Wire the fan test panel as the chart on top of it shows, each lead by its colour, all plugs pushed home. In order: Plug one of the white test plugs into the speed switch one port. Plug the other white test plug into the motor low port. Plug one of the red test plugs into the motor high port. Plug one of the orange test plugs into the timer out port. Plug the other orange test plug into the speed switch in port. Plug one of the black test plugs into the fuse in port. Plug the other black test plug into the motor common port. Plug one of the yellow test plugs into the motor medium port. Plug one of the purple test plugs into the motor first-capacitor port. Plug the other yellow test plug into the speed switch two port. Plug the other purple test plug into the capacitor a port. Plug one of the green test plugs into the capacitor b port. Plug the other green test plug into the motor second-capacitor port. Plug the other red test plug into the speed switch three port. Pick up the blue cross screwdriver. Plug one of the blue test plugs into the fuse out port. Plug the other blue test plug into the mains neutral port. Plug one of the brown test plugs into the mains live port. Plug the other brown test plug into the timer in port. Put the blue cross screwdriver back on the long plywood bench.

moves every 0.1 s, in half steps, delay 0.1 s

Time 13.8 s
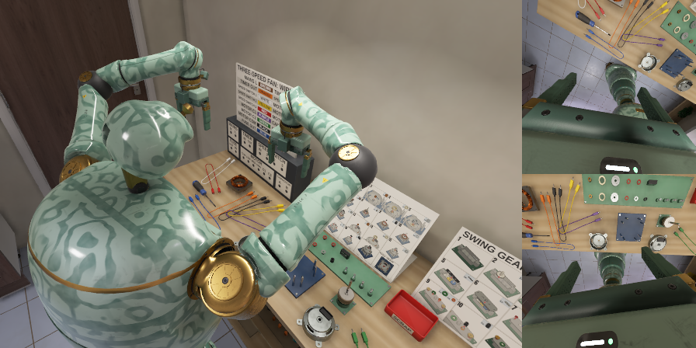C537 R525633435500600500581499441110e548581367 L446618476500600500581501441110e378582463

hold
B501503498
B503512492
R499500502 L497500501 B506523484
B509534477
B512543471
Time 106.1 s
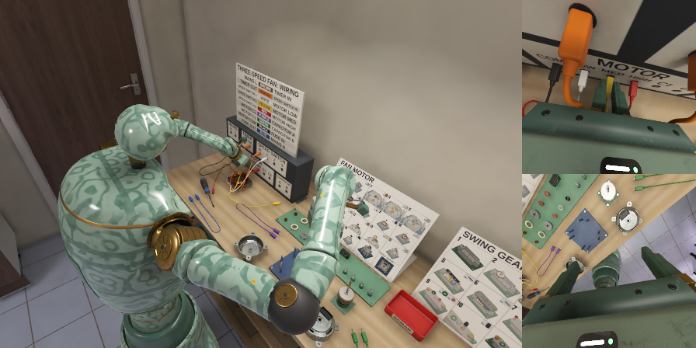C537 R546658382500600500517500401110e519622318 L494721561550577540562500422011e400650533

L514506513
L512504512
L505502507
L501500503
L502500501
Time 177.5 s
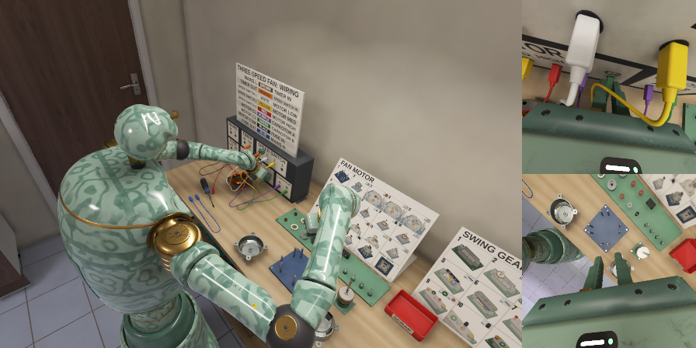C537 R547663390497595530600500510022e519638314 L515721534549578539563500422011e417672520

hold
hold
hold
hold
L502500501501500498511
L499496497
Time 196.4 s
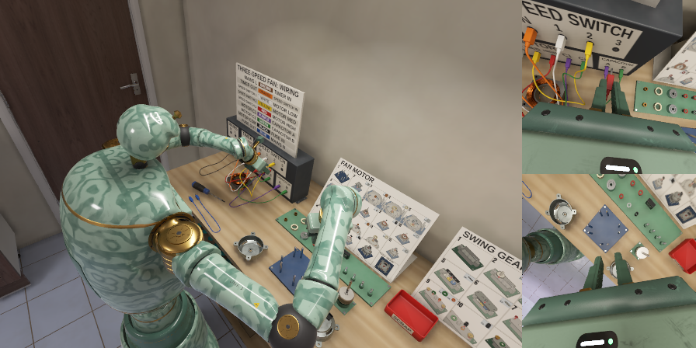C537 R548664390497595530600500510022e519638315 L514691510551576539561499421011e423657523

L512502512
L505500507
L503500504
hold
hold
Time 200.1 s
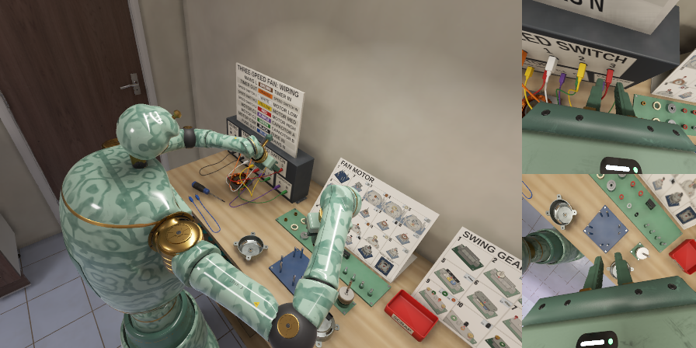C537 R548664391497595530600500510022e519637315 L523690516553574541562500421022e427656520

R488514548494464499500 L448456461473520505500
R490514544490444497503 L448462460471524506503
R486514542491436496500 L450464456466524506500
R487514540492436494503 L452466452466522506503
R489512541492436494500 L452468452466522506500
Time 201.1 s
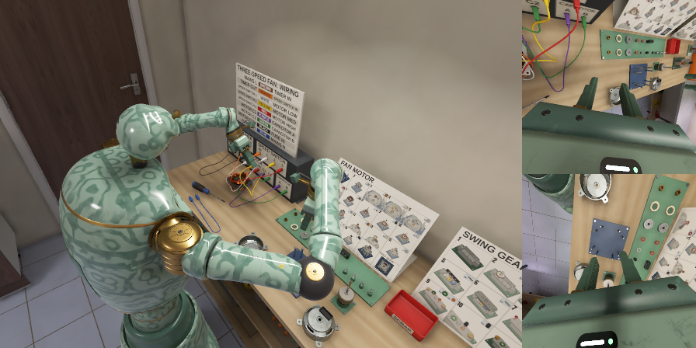C537 R542672415488599505538500592039e533640344 L496670490549583472532453418040e408650531

R489514541498436490500e508504548 L455472445463514507500
R489512541501436489503e506502543 L454472447463514509504
R487512540503436490500e504510542 L453470446463514509500
R487514540503438490500e502510537 L454472447463512507500
R488512543503454493500e501508538 L460474454470508508500
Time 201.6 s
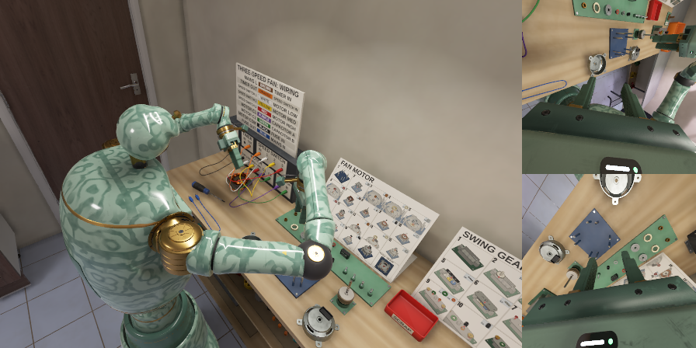C537 R539676427496600499477500597045e536642357 L484662475538570440527430434047e402653533

R489512541503472495500 L465480461477506507500
R492508525502486496500 L480488477488504503500
hold
hold
hold
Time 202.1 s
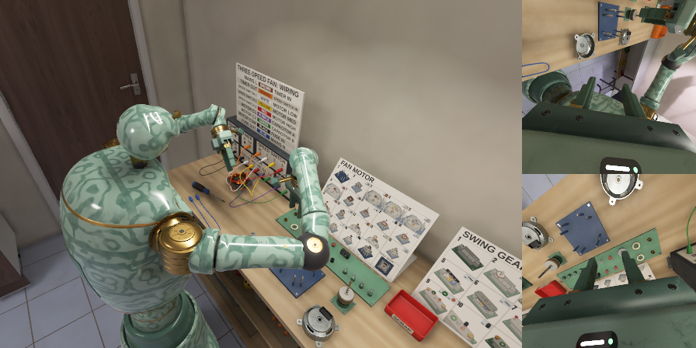C537 R537678434500600500459500591045e536644365 L478659469534563430527422444047e399655533

R500500500
B499502499
B499506499
B498510498
B496514496
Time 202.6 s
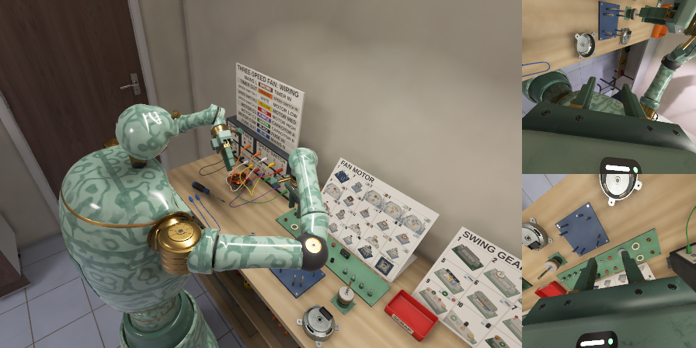C537 R536678434500600500459500591045e535644365 L477659469534563430527422443047e399655534

B495518495
B495522495
B494526494
B493529493
B492533492
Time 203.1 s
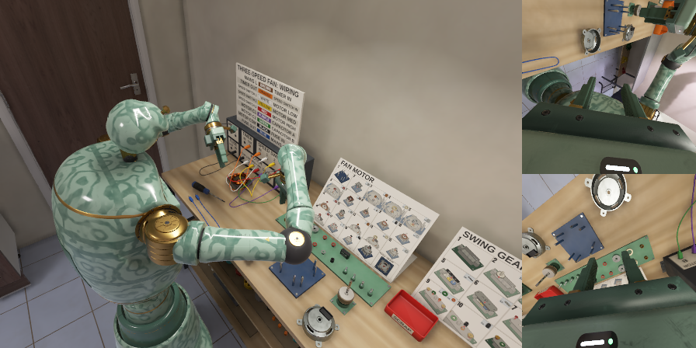C537 R527678439500600500461500592045e526644370 L469659476532563429526422443047e393655541

B491536491
B490539490
B490542490
B490545489
B489548488
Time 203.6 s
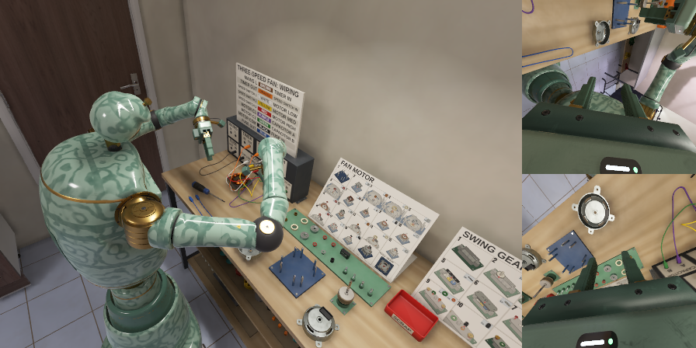C537 R513678447500600500464500593045e508644378 L456659485530563428524422442047e381655554

B488550488
B487552488
B487553487
B487555486
B487556486
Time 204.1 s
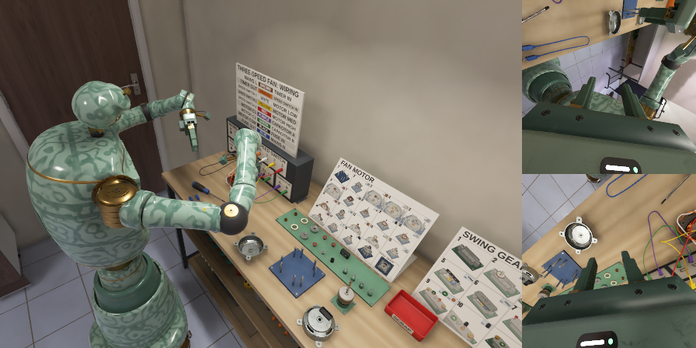C537 R493678460500600500469500595045e485644392 L438659501526562427521422441047e366655573

B487556486
B487557486
B486557486
B486557487
B487557487
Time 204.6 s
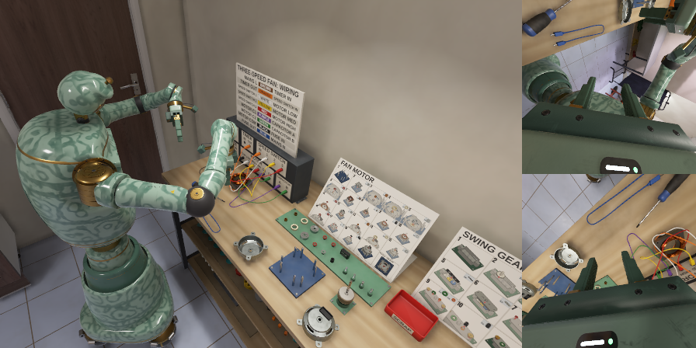C537 R469678477500600500474500597045e459644407 L417659521522562425517422440047e351655595

B487556486
B487554486
B487553487
B487552488
B488550488
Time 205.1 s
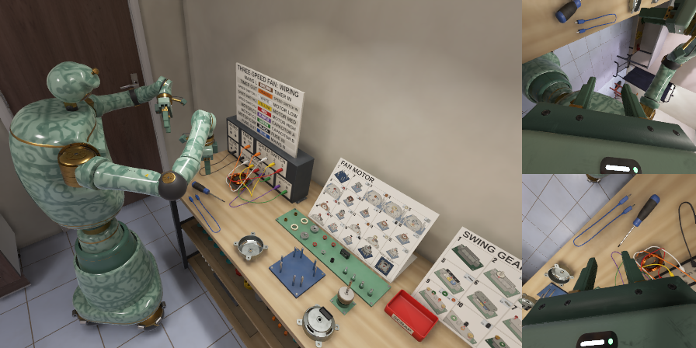C537 R449678493500600500479500598045e435644425 L399659540518563424514422439047e337655617

B489547488
B489545489
B490543490
B491540490
B491536491
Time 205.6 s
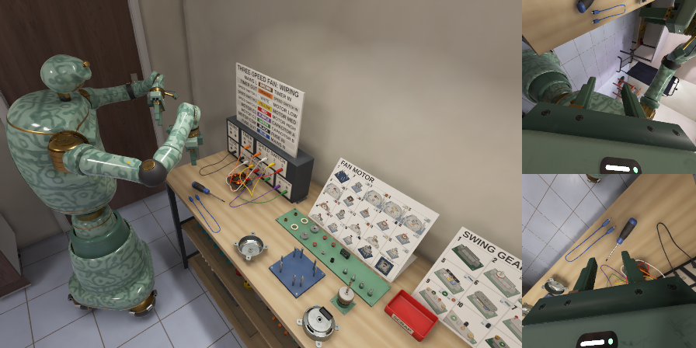C537 R433678508500600500483500599045e416644440 L385659557515562423512422439047e326655637

B492533492
B493529493
B494526494
B495522495
B495518495
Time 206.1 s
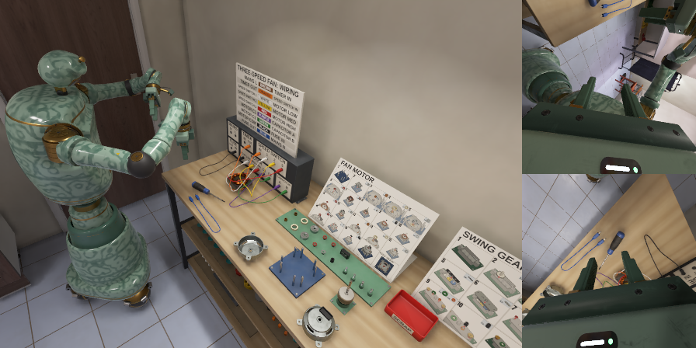C537 R422678518500600500486500599045e403644451 L376659568513562423510422438047e319655650

B496514496
B498510498
B499506499
hold
B501503497
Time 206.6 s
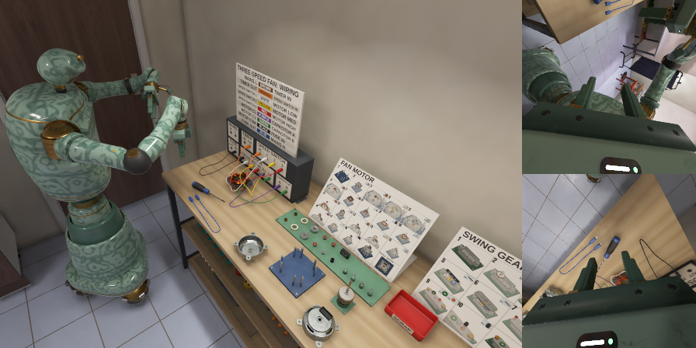C537 R419678521500600500487500599045e398644455 L373659572512562423509422438047e316655656

B504506492
B507511488
B509515484
B512518479
B515522475
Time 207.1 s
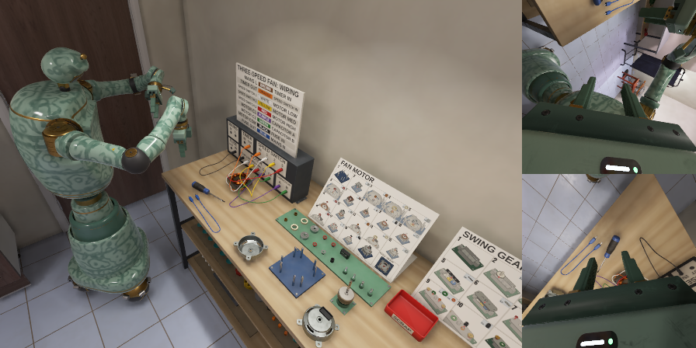C537 R420678522500600500492500600045e396644457 L376659574509562422507422438047e321655660

B517526471
B518529467
B520532464
B522534461
B524536459
